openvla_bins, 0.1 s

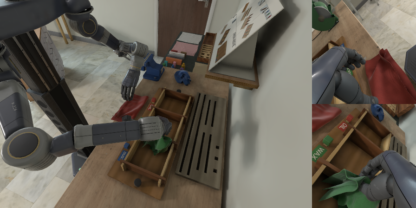R 4 135 690, -2 68 73, 37 -67 64, 1, tips 16 43 122, 21 59 125, 4 60 124, -13 55 122, -28 57 109. L -147 -63 853, -2 67 74, 43 -66 62, 75, tips 15 -2 125, 21 -92 125, 4 -92 125, -12 -93 122, -27 -93 108. Base. Camera 720, 1 -68 -74

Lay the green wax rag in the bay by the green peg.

130 126 133 128 128 128 0 128 128 128 128 128 128 128 128 128 128 128 128 128 128 128 128 128 128 128 128 128 202 128 128 128 128 128 128 128 128 128 128 128 128 128 128 128 128 128 128
